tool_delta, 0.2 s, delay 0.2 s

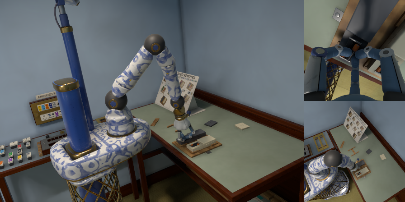R 93 721 1306, 9 98 19, 45 13 -89, 7, tips 0 -15 133, 8 7 131, -7 7 131. Base. Camera 760, -4 34 94, 99 13 0

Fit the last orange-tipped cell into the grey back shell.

R497500501500500500493t500508494i500496499m500495499
